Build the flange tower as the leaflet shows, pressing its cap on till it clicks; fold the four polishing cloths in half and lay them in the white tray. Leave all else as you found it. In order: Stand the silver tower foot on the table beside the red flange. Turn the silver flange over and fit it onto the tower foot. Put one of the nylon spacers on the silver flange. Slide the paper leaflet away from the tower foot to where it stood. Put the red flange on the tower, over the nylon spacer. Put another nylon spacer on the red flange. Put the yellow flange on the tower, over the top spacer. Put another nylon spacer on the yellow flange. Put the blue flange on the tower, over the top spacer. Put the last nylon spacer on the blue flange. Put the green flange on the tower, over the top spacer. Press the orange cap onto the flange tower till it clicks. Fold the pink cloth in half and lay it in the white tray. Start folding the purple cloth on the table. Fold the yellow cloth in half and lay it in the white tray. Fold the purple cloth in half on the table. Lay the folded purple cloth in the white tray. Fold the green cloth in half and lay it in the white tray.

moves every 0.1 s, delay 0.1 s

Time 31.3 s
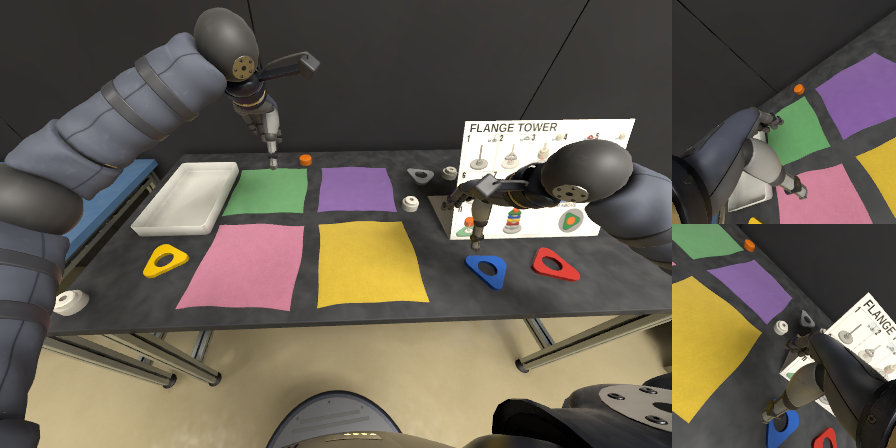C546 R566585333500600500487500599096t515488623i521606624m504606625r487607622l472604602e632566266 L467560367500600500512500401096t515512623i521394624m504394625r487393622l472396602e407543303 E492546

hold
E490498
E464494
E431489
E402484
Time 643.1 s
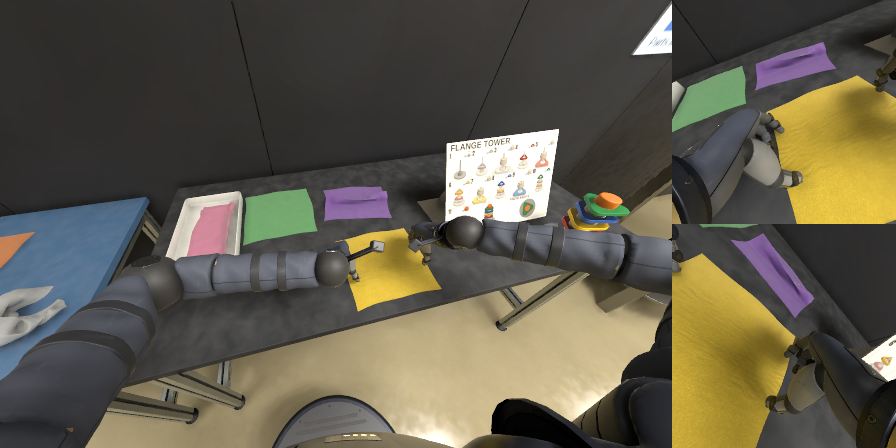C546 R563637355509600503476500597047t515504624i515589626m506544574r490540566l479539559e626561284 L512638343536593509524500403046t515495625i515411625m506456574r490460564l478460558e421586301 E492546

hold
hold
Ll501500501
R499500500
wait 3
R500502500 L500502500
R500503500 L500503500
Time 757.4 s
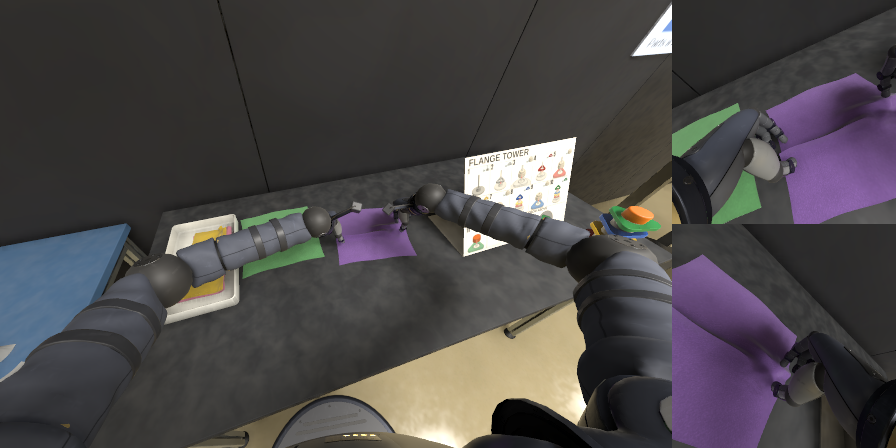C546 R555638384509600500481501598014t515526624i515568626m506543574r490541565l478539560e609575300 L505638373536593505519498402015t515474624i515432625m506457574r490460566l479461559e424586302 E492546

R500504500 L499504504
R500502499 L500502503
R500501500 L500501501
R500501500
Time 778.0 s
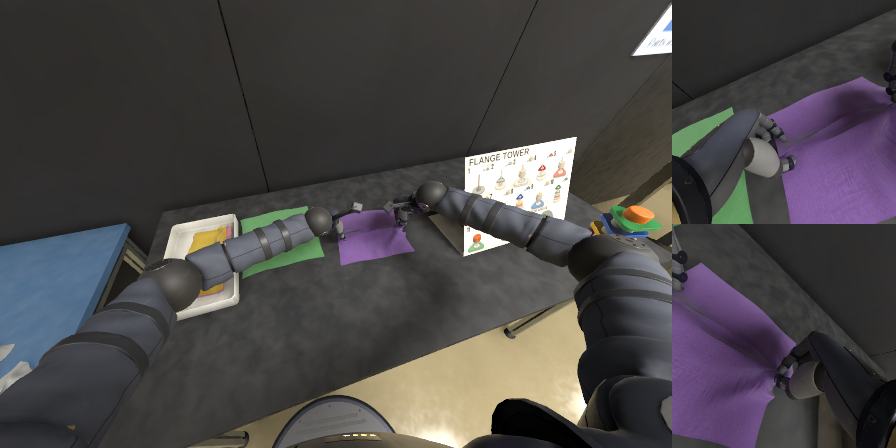C546 R555636384509600501481501598000t515539623i517553624m507545563r490543556l478541551e609575301 L506640377537593506517500401012t516470625i515431627m506457574r490460566l479461559e427589301 E492546

hold
Lt499494499i500512498
Lt499494499i501512498
Lt499494500i501511499
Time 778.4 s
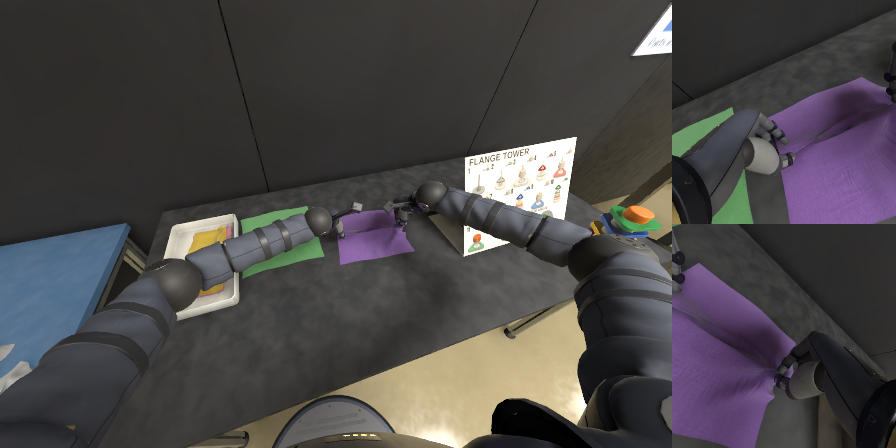C546 R555636384509600501481501598000t515539623i517553624m507545563r490543556l478541551e609575300 L506640377537593506517500401003t515465625i515436627m506457574r490460566l479461559e427589301 E492546

Li501509499
Lt500494500i501510499
L501505498t500492499i502512498
Lt500494498i501509498
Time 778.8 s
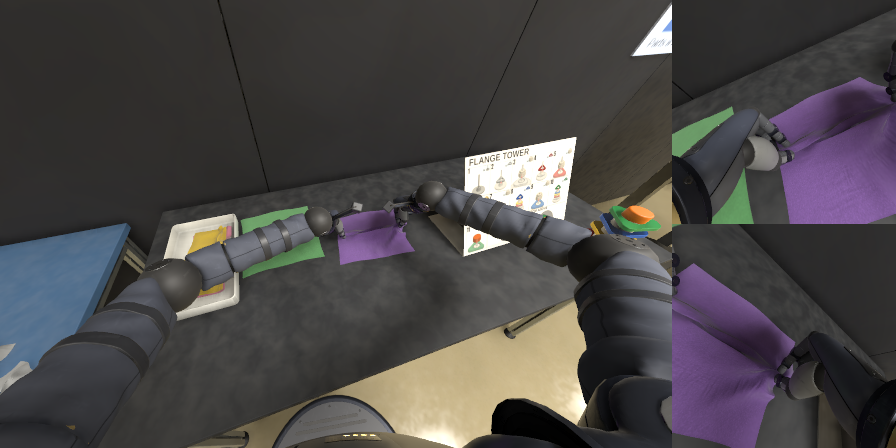C546 R555636384509600501481501598000t515539623i517553624m507545563r490543556l478541551e609575301 L506640377537593506517500401000t515461626i516441627m506457574r490460566l479461559e427589301 E492546

Lt501484495i503518494m500500498r500500498l500499499
Lt502475490i504526489m500500497r500500497l501500497
Lt502471488i505528487m500500497
L501504498i504527488m500500497r500500497l501499497
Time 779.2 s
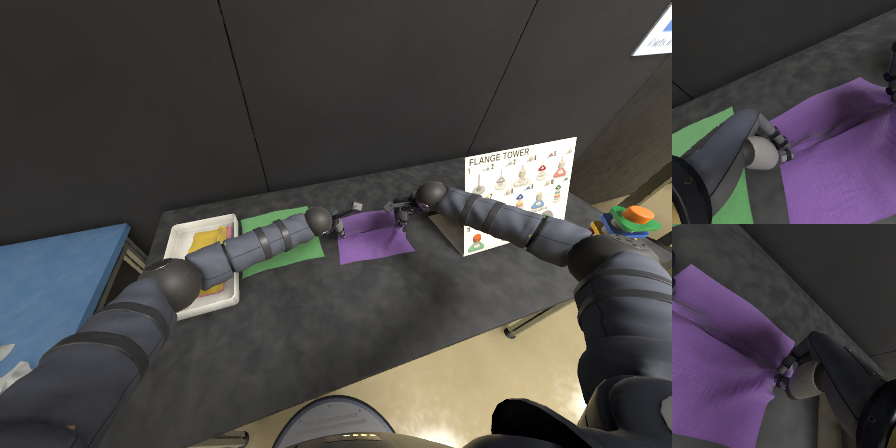C546 R555636384509600501481501598000t515539623i517553624m507545563r490543556l478541551e609575301 L506640377537593506517500401000t515460626i517445627m506456572r490460564l479461558e427589301 E492546

Lm500500497r500500497l501499497
L500505499m500500497
Lm500500497r500500497l500500498
Lm500500497l500500498
Lm500500497r500499497l500500498
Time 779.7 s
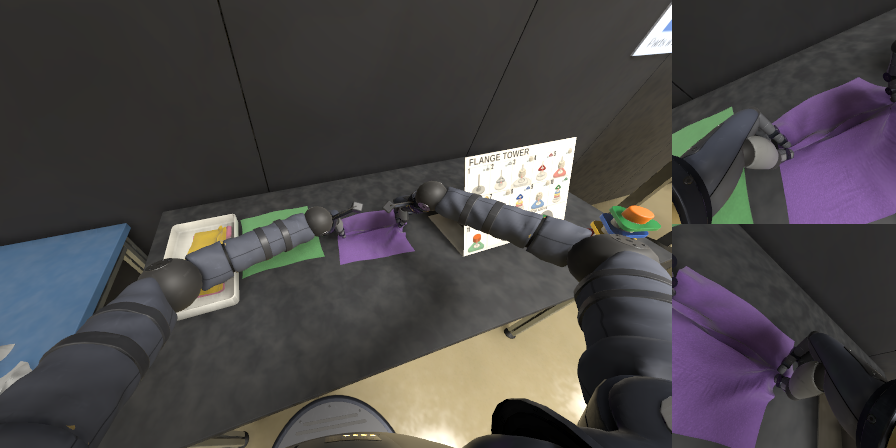C546 R555636384509600501481501598000t515539623i517553624m507545563r490543556l478541551e609575301 L506640377537593506517500401000t515459625i517444627m506456568r490460560l479460554e427589301 E492546

Lm500500497l500499498
Lm500500497r500499498
Lm500499498r499499498
Ll500499499
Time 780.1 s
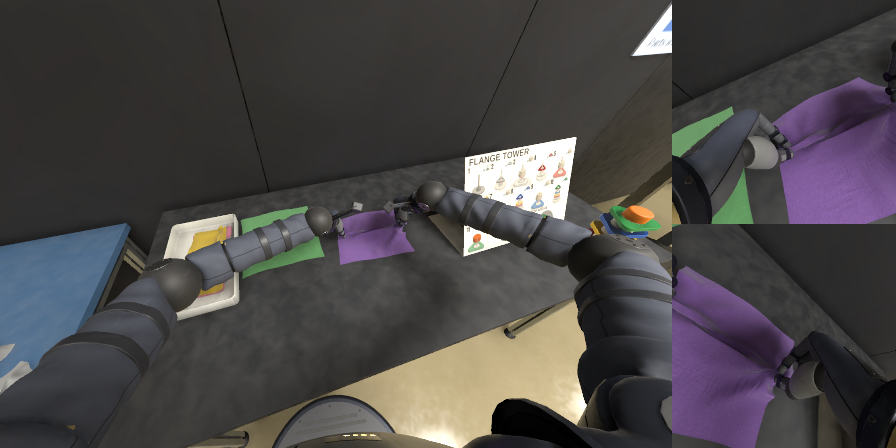C546 R555636384509600501481501598000t515539623i517553624m507545563r490543556l478541551e609575301 L506640377537593506517500401000t515459625i517444627m506456564r490459557l479459552e427589301 E492546

R500500500 L500503499m500499499r499499499
R500499500 L500500499r500498499
R500497500 L500496499
R500496500 L500492499
R500494500 L500488500
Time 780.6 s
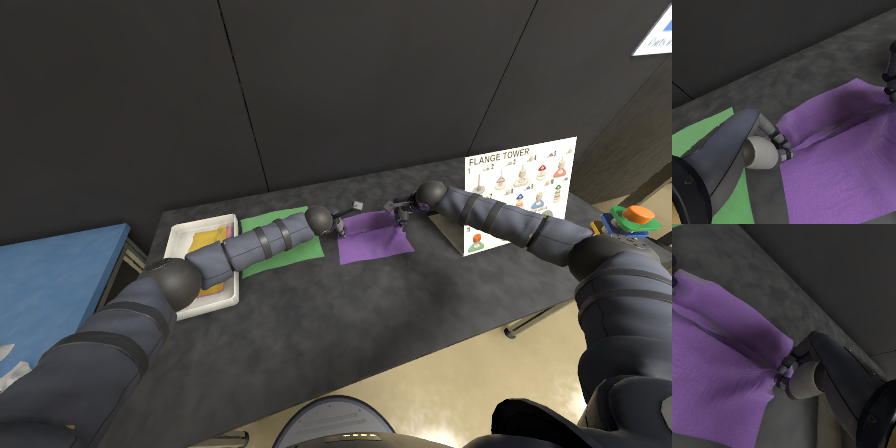C546 R555635384509600501481501598000t515539623i517553624m507545563r490543556l478541551e609574300 L506639376537593505517499401000t515459625i517445627m506455563r490457556l478458551e427588301 E492546

R500492500 L500487500
R500491500 L500486500
R499490500 L500486500
R499489500 L500486501
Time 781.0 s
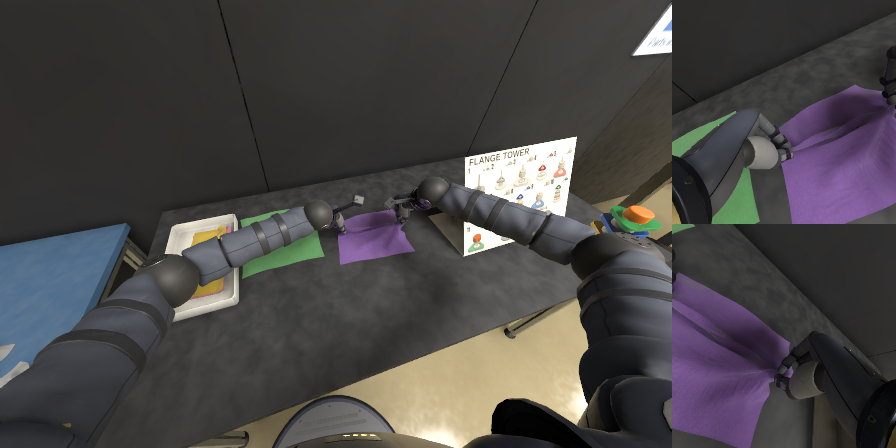C546 R555632384509600501481501598000t515539623i517553624m507545563r490543556l478541551e610573300 L507634376537593505517499401000t515459625i517444627m506455563r490457556l478458551e426586302 E492546

R500488500 L501486500
R500490499 L501488500
R500493499 L500492500
R500496500 L500496500
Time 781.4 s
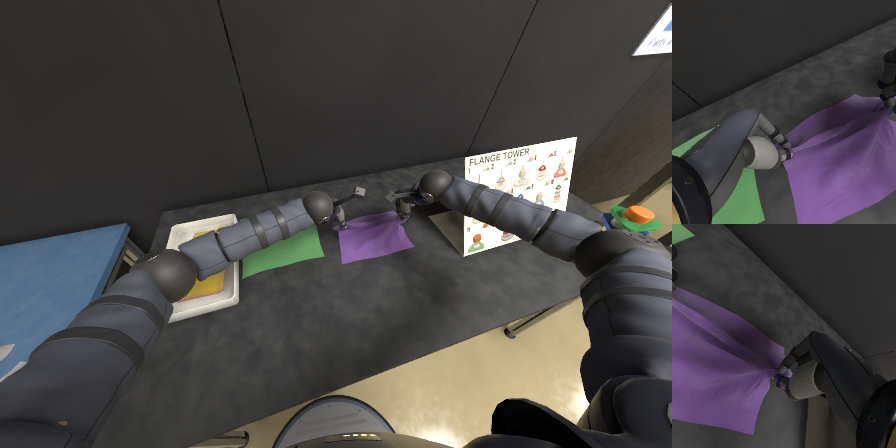C546 R555627384509600501481501598000t515539623i517553624m507545563r490543556l478541551e610572300 L507628376537593505517499401000t515459625i517444627m506455563r490457556l478458551e426584303 E492546

hold
L500499500
hold
hold
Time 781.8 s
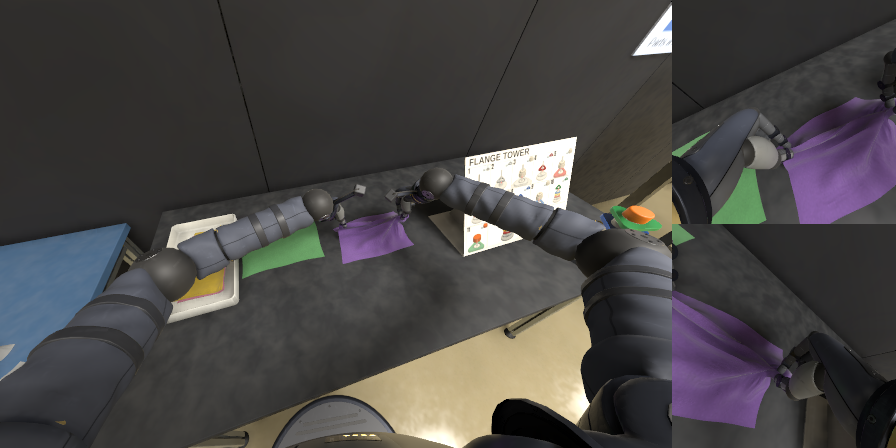C546 R555626384509600501481501598000t515539623i517553624m507545563r490543556l478541551e610571300 L507627376537593505517499401000t515459625i517444627m506455563r490457556l478458551e426584303 E492546

hold
hold
hold
hold
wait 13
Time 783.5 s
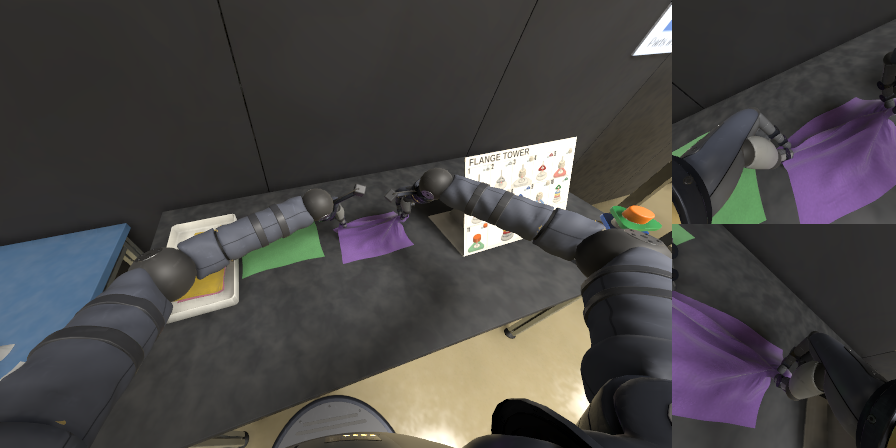C546 R555626384509600501481501598000t515539623i517553624m507545563r490543556l478541551e610571300 L507627376537593505517499401000t515459625i517444627m506455563r490457556l478458551e426584303 E492546

hold
hold
hold
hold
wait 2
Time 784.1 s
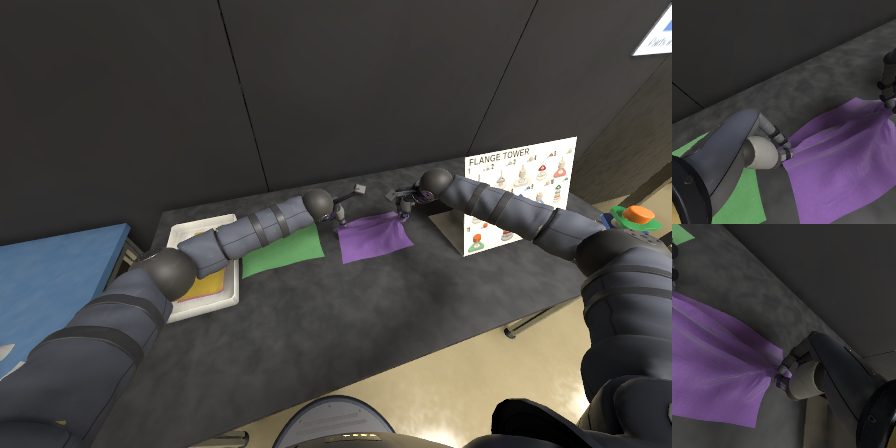C546 R555626384509600501481501598000t515539623i517553624m507545563r490543556l478541551e610571300 L507627376537593505517499401000t515459625i517444627m506455563r490457556l478458551e426584303 E492546

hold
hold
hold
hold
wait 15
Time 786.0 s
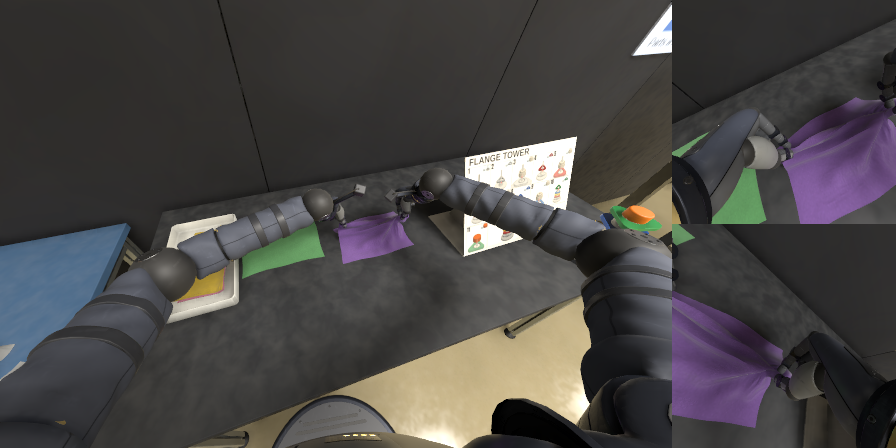C546 R555626384509600501481501598000t515539623i517553624m507545563r490543556l478541551e610571300 L507627376537593505517499401000t515459625i517444627m506455563r490457556l478458551e426584303 E492546

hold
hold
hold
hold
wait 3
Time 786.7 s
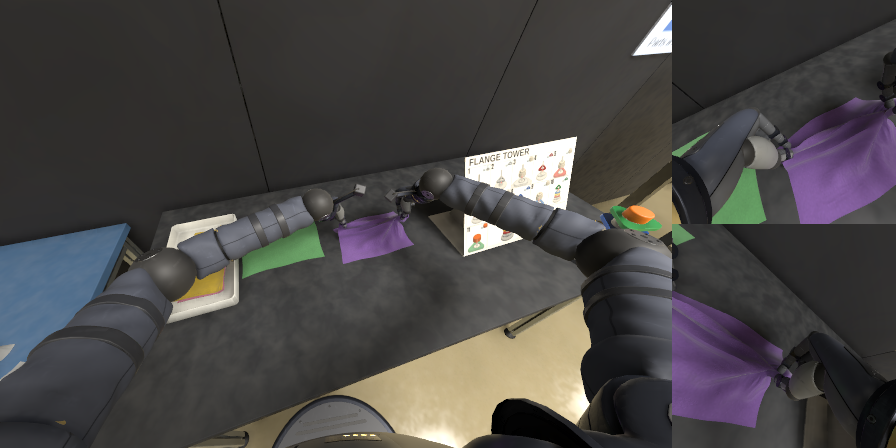C546 R555626384509600501481501598000t515539623i517553624m507545563r490543556l478541551e610571300 L507627376537593505517499401000t515459625i517444627m506455563r490457556l478458551e426584303 E492546

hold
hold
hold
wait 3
R500497500 L500497500e499495501
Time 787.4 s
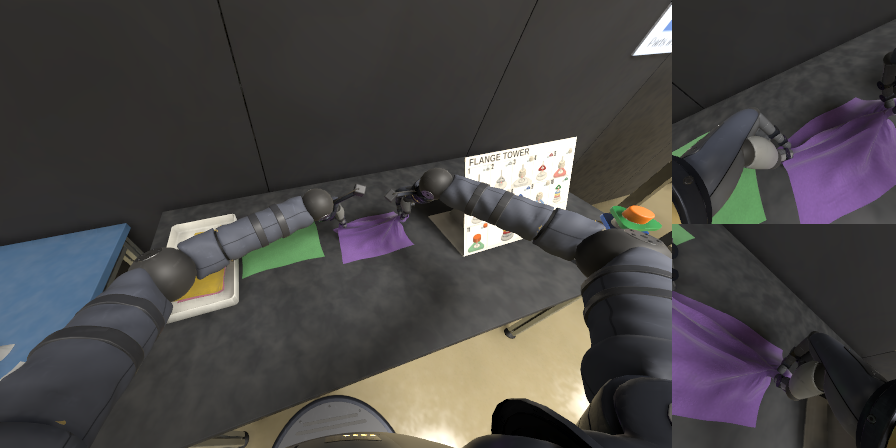C546 R555626384509600501481501598000t515539623i517553624m507545563r490543556l478541551e610571300 L507627376537593505517499401000t515459625i517444627m506455563r490457556l478458551e426584303 E492546

R500493500 L500493500
R500488500 L499489500
R500485499 L499485499
R499481500 L500481500
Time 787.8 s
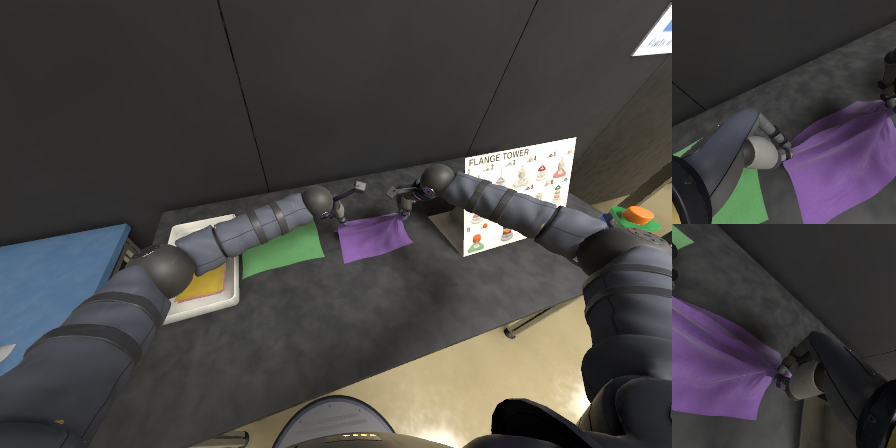C546 R555623384509600501481501598000t515539623i517553624m507545563r490543556l478541551e610571300 L507624376537593505517499401000t515459625i517444627m506455563r490457556l478458551e425582304 E492546

R499479500 L500479500
R499479500500499500500 L500479498500499500500
R498481500500498500500 L498480496500497500500
R495481500500496500500 L497481492500495500500
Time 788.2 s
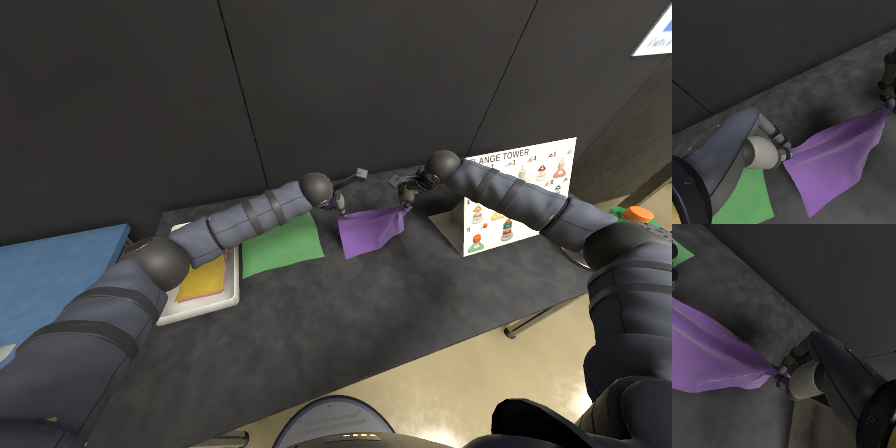C546 R555615384509600501480501598000t515539623i517553624m507545563r490543556l478541551e611568301 L507615376537593506518499402000t515459625i517444627m506455563r490457556l478458551e425579305 E492546

R492482500500494501500 L495483489501494500500e495492502
R491483500500492500500e500491502 L494484487501493500500
R491484500501491500500 L494484487500492500500
R491486499501492500500 L496485488500493501500
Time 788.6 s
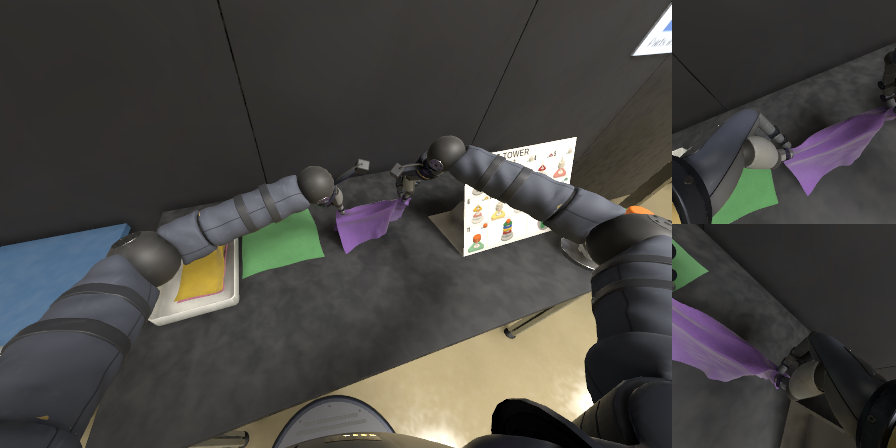C546 R551607384509600502470501596000t515539623i517553624m507545563r490543556l478541551e611565302 L504607371536593511528500404000t514459625i517444627m506455563r490457556l478458551e422575305 E492546

R492488499500494501500 L497488489500494501500
R494490500500495501500 L498491491500495500500
R496493500501496500500 L498494494500496500500
L498496497
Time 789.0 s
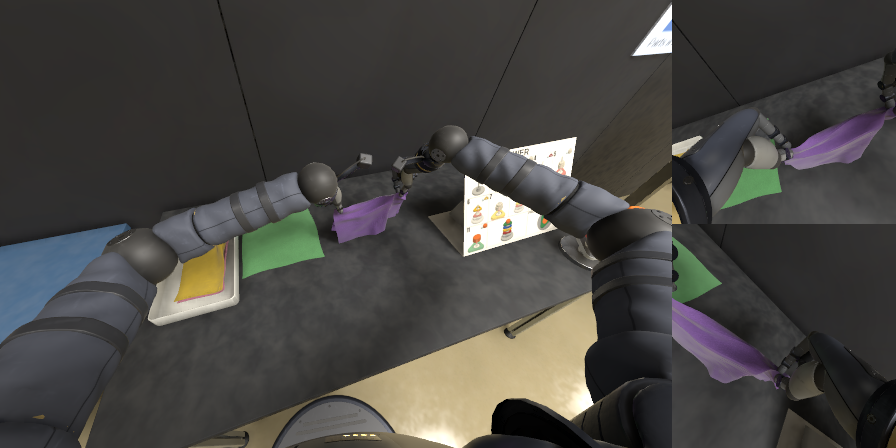C546 R548602384508600504462500592000t516539623i517554624m507545563r490543556l478541551e610563303 L503602367535593514536501407000t514459625i517444627m506455563r490457556l478458551e422574305 E492546

R499499500
R500500500 L500500500
hold
hold
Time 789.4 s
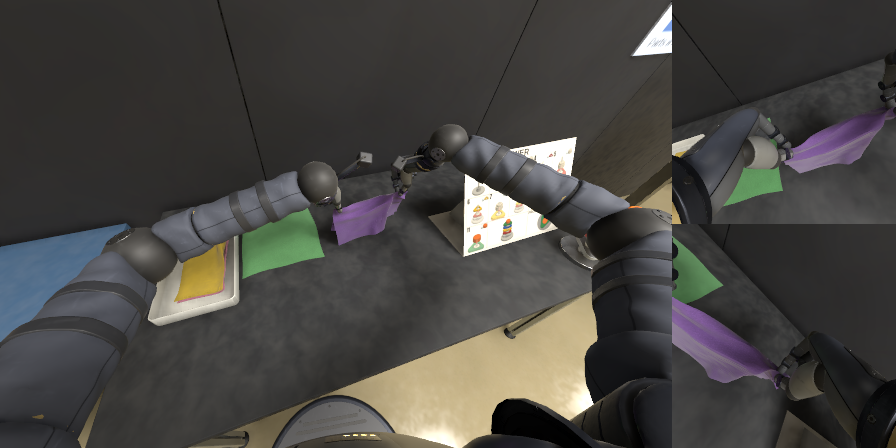C546 R548601384508600504461499592000t516539623i517554624m507545563r490543556l478541551e610563303 L502602367534593514537501407000t514459625i517444627m506455563r490457556l478458551e421574305 E492546

hold
hold
hold
hold
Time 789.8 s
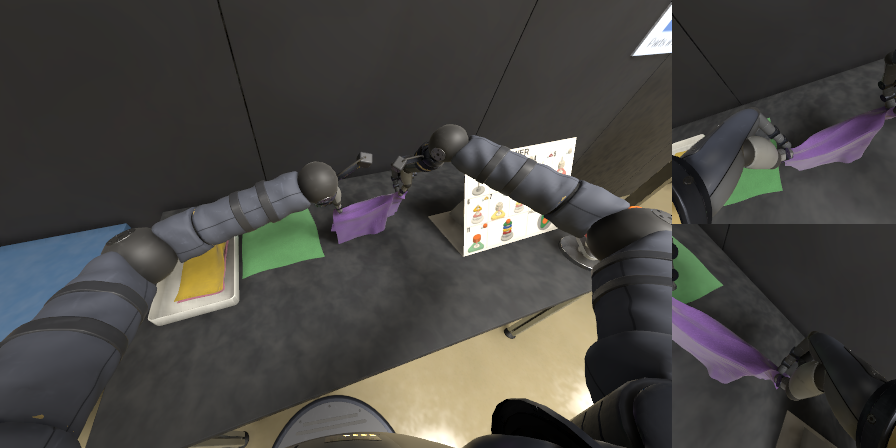C546 R548602384508600504461499592000t516539623i517554624m507545563r490543556l478541551e610563303 L502602366534593514537501407000t514459625i517444627m506455563r490457556l478458551e422574305 E492546

hold
hold
hold
hold
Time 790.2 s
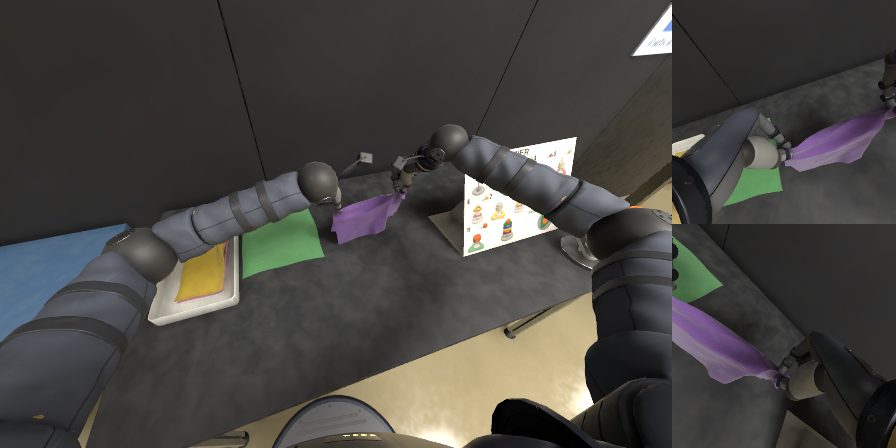C546 R548602384508600504461499592000t516539623i517554624m507545563r490543556l478541551e610563303 L502602366534593514537501407000t514459625i517444627m506455563r490457556l478458551e422574305 E492546

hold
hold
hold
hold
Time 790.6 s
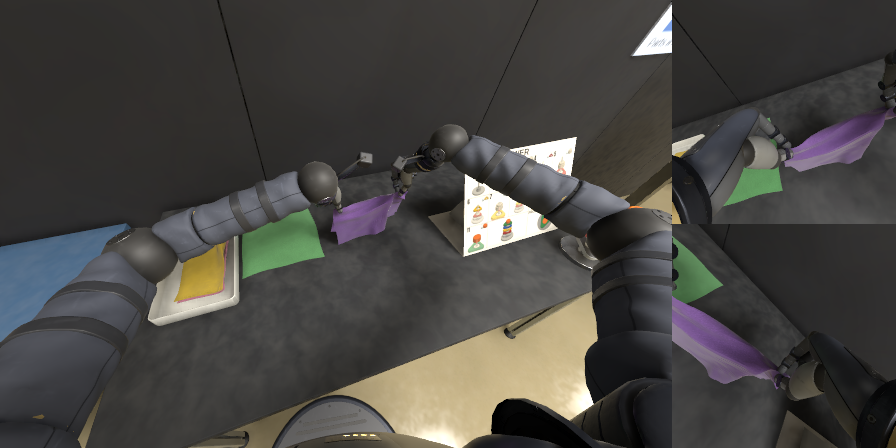C546 R548602384508600504461499592000t516539623i517554624m507545563r490543556l478541551e610563303 L502602366534593514537501407000t514459625i517444627m506455563r490457556l478458551e422574305 E492546

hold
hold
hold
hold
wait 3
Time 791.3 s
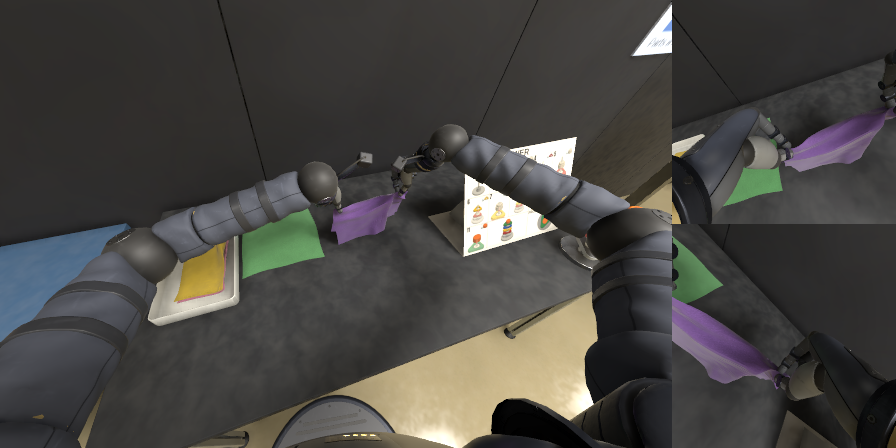C546 R548602384508600504461499592000t516539623i517554624m507545563r490543556l478541551e610563303 L502602366534593514537501407000t514459625i517444627m506455563r490457556l478458551e422574305 E492546

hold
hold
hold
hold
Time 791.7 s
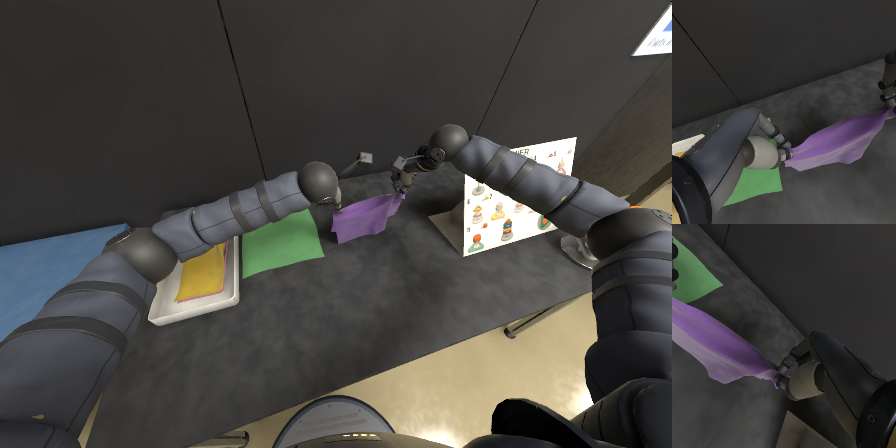C546 R548602384508600504461499592000t516539623i517554624m507545563r490543556l478541551e610563303 L502602366534593514537501407000t515459625i517444627m506455563r490457556l478458551e422574305 E492546

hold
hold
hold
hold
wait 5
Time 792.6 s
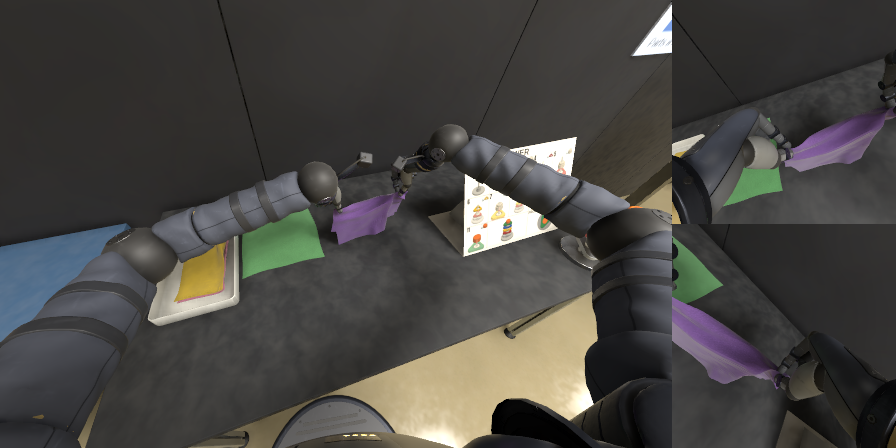C546 R548602384508600504461499592000t516539623i517554624m507545563r490543556l478541551e610563303 L502602366534593514537501407000t514459625i517444627m506455563r490457556l478458551e422574305 E492546

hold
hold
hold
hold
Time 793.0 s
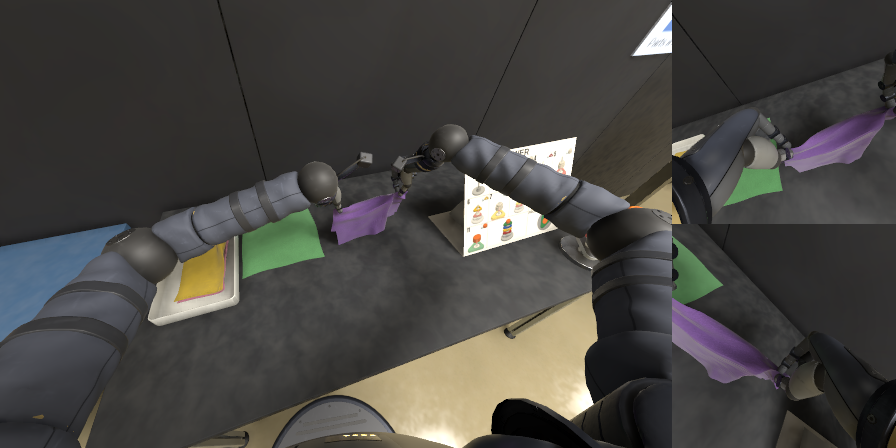C546 R548602384508600504461499592000t516539623i517554624m507545563r490543556l478541551e610563303 L502602366534593514537501407000t514459625i517444627m506455563r490457556l478458551e422574305 E492546

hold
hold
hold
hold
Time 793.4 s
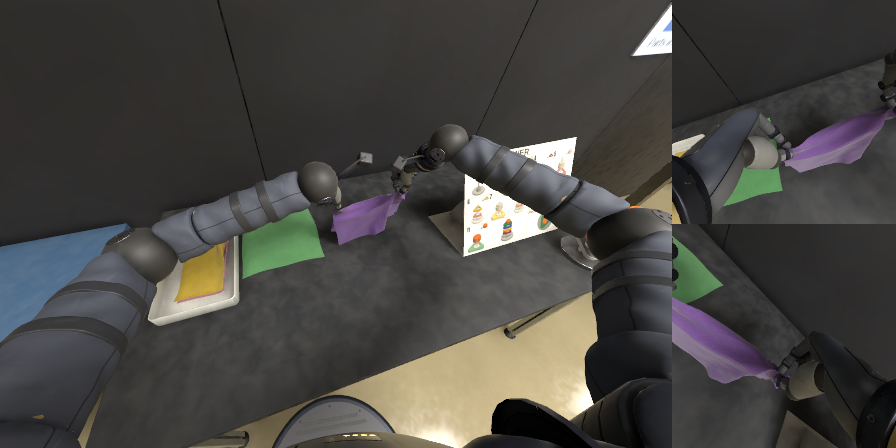C546 R548602384508600504461499592000t516539623i517554624m507545563r490543556l478541551e610563303 L502602366534593514537501407000t514459625i517444627m506455563r490457556l478458551e422574305 E492546

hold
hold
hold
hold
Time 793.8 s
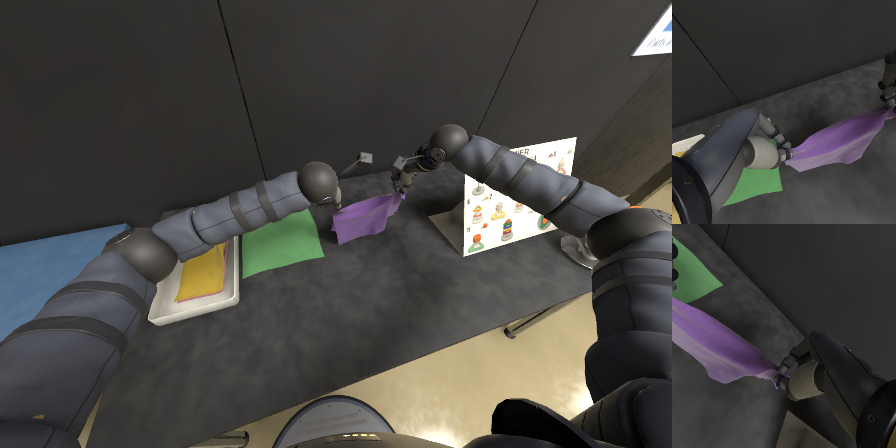C546 R548602384508600504461499592000t516539623i517554624m507545563r490543556l478541551e610563303 L502602366534593514537501407000t514459625i517444627m506455563r490457556l478458551e422574305 E492546

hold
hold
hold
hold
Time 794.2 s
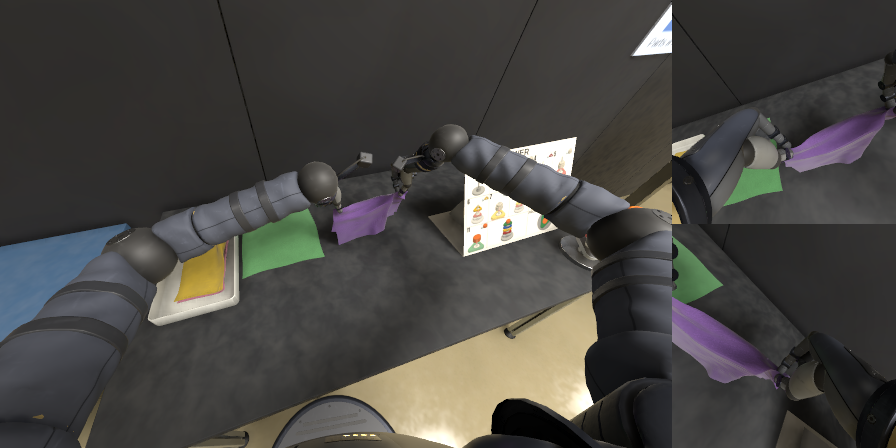C546 R548602384508600504461499592000t516539623i517554624m507545563r490543556l478541551e610563303 L502602366534593514537501407000t514459625i517444627m506455563r490457556l478458551e422574305 E492546

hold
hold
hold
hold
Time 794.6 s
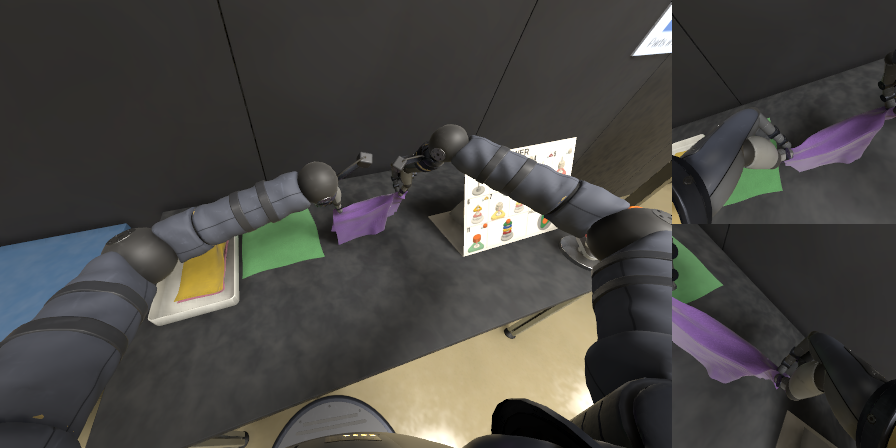C546 R548602384508600504461499592000t515539623i517554624m507545563r490543556l478541551e610563303 L502602366534593514537501407000t514459625i517444627m506455563r490457556l478458551e422574305 E492546

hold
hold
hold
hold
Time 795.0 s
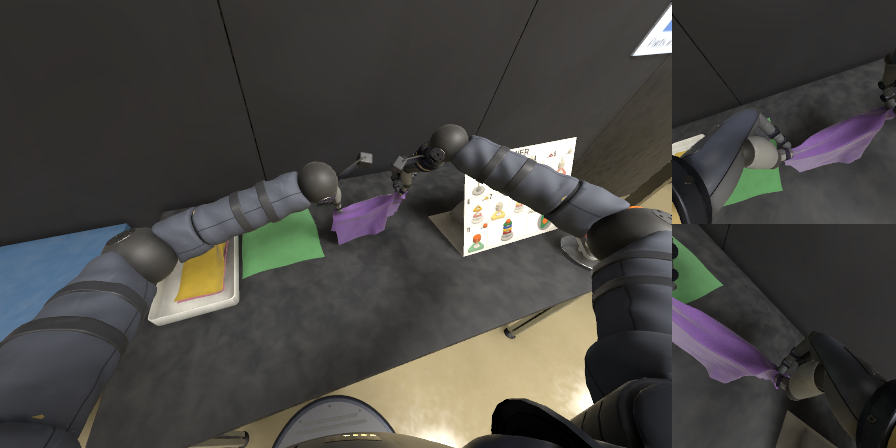C546 R548602384508600504461499592000t515539623i517554624m507545563r490543556l478541551e610563303 L502602366534593514537501407000t514459625i517444627m506455563r490457556l478458551e422574305 E492546

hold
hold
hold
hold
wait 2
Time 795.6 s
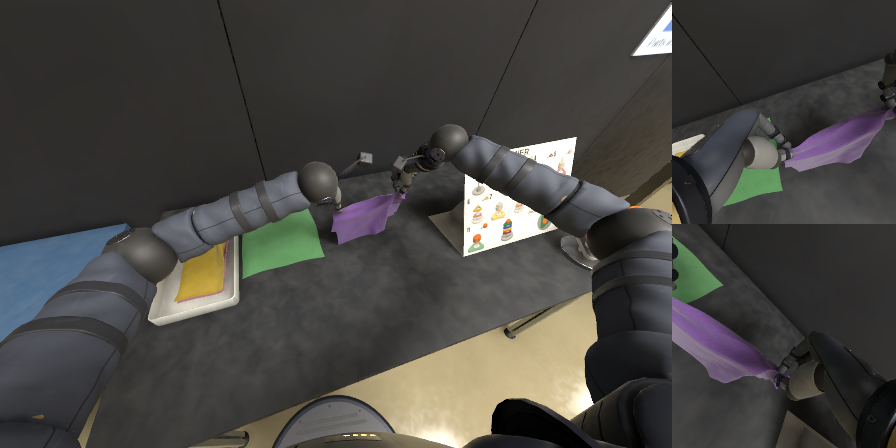C546 R548602384508600504461499592000t515539623i517554624m507545563r490543556l478541551e610563303 L502602366534593514537501407000t514459625i517444627m506455563r490457556l478458551e422574305 E492546

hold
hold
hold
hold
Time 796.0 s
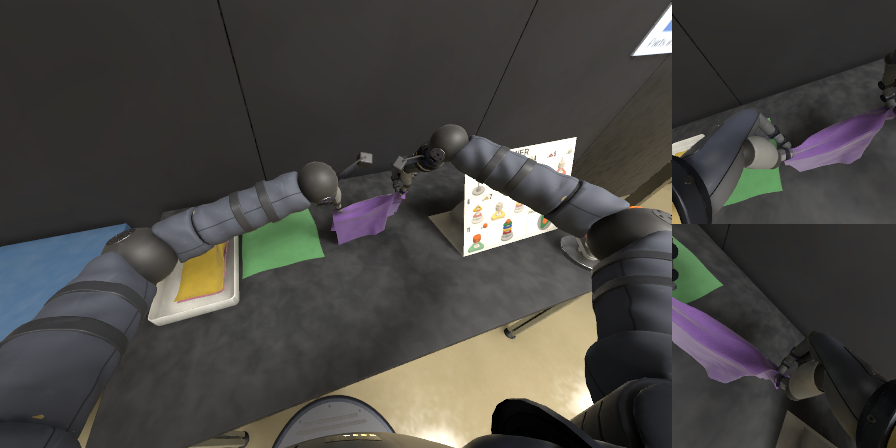C546 R548602384508600504461499592000t515539623i517554624m507545563r490543556l478541551e610563303 L502602366534593514537501407000t514459625i517444627m506455563r490457556l478458551e422574305 E492546

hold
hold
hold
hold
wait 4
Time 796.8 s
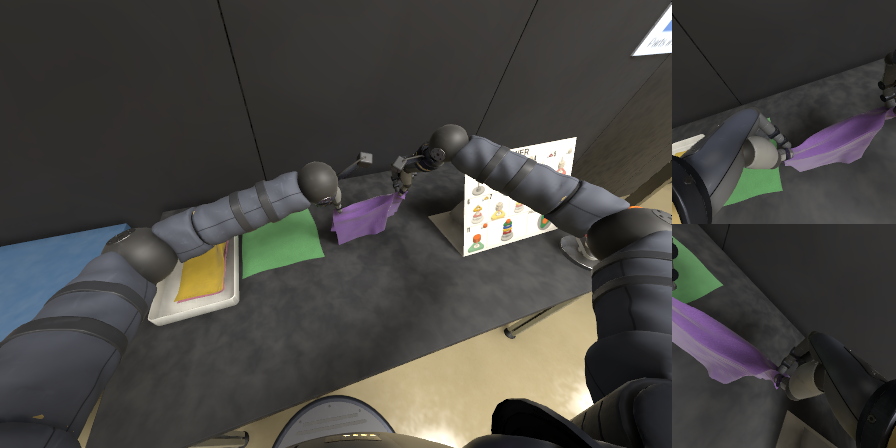C546 R548602384508600504461499592000t515539623i517554624m507545563r490543556l478541551e610563303 L502602366534593514537501407000t514459625i517444627m506455563r490457556l478458551e422574305 E492546

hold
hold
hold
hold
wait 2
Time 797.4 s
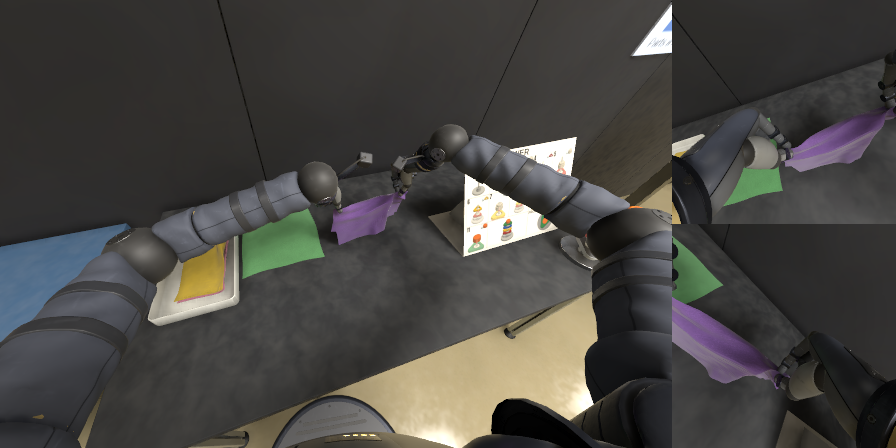C546 R548602384508600504461499592000t515539623i517554624m507545563r490543556l478541551e610563303 L502602366534593514537501407000t514459625i517444627m506455563r490457556l478458551e422574305 E492546

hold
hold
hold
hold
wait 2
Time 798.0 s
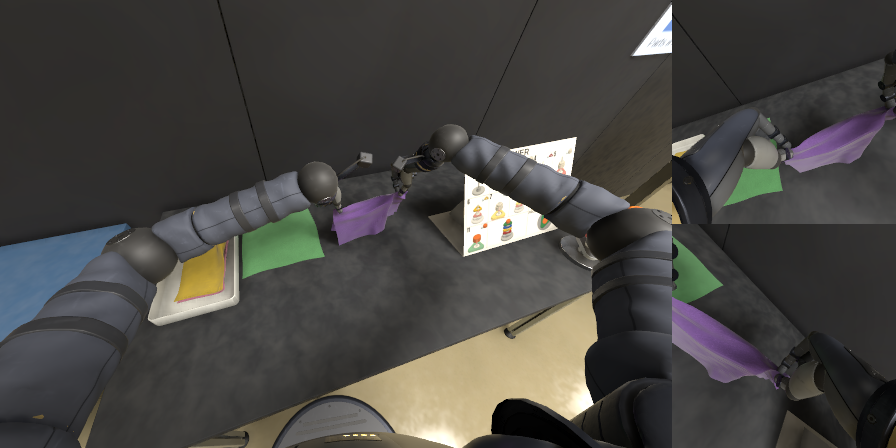C546 R548602384508600504461499592000t515539623i517554624m507545563r490543556l478541551e610563303 L502602366534593514537501407000t514459625i517444627m506455563r490457556l478458551e422574305 E492546

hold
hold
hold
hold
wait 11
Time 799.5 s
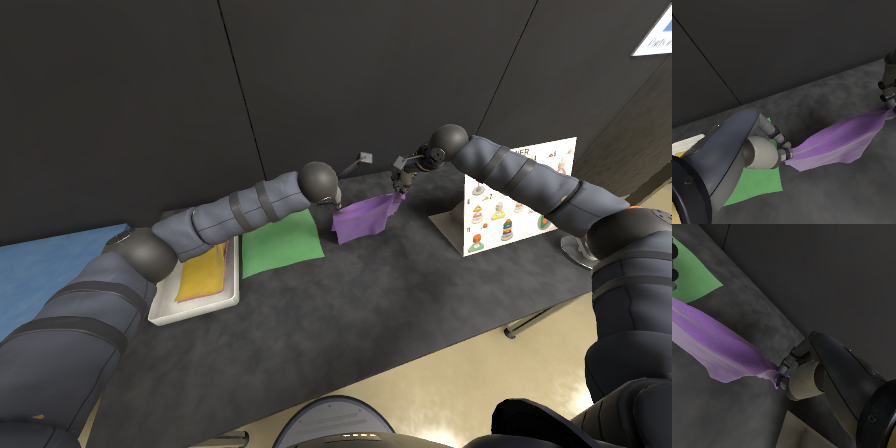C546 R548602384508600504461499592000t515539623i517554624m507545563r490543556l478541551e610563303 L502602366534593514537501407000t514459625i517444627m506455563r490457556l478458551e422574305 E492546

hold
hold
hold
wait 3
R499495502500498500500 L499495497501498500500
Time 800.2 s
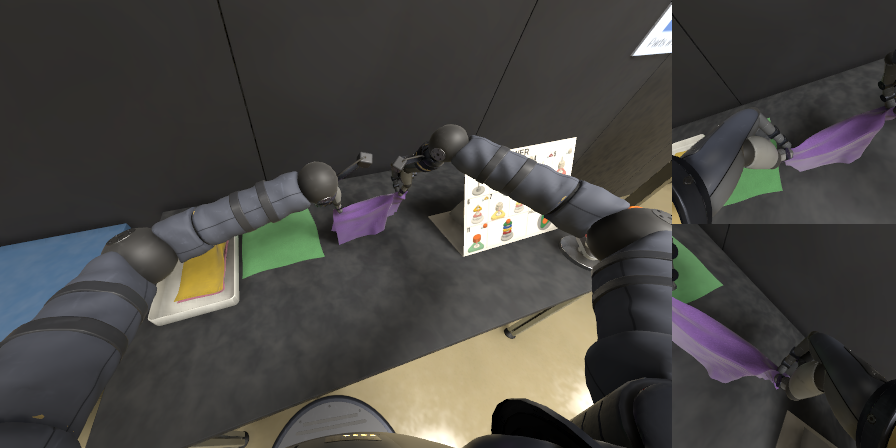C546 R548602384508600504461499592000t515539623i517554624m507545563r490543556l478541551e610563303 L502602366534593514537501407000t514459625i517444627m506455563r490457556l478458551e422574305 E492546

R498490503500495500500 L498490494502496500500
R497487503501494501500 L498488493502495501500
R497488503501495501500 L499488494501494501500
R497488503502495501500 L501488494501494501500
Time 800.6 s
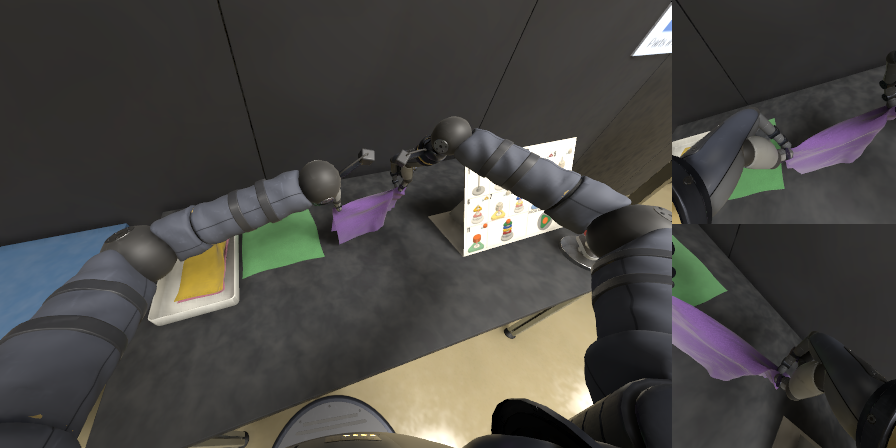C546 R547598385507600505455498589000t515539623i517554624m507545563r490543556l478541551e610562303 L502598364533593519543503410000t514459625i517444627m506455563r490457556l478458551e422573306 E492546

R496488503502494501500 L501489495501494501500
R496488503501494500500 L501489495501495501500
R495489503501495500500 L501488494501495501500e504491503
R495489503501495501500 L500488494501495501500
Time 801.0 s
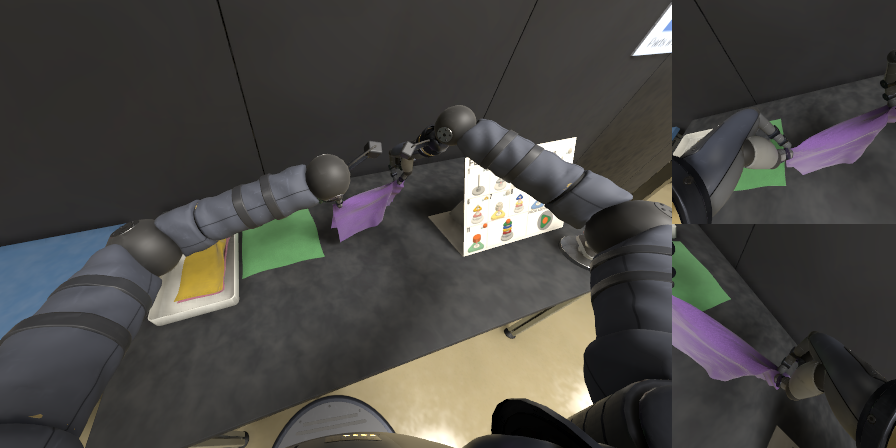C546 R545592387506600508448496585000t516539623i517554624m507545563r490543556l478541551e609560304 L502593362530593523550505414000t514459625i517444627m506455563r490457556l478458551e424571307 E492546

R496489502501495501500 L500489495501495501500
R498493501 L501494497
L501498499500499500500
hold
